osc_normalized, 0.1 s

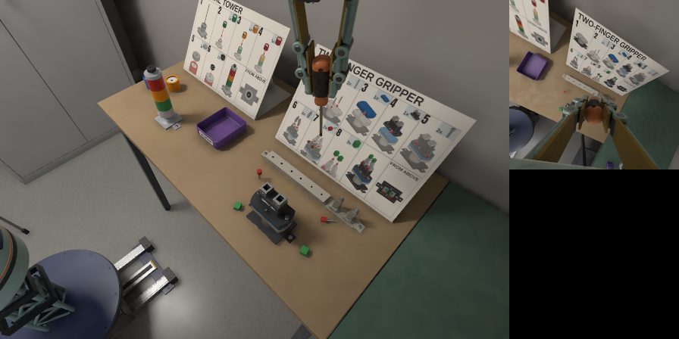R 813 -487 369, 16 -9 -98, 36 -92 14, 31. Base. Camera 428 -722 687, 40 44 -80, 73 -69 -1

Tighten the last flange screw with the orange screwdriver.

[-0.041, 0.018, -0.017, -0.020, 0.016, 0.235, 1.00, 0.000, 0.000, 0.000]
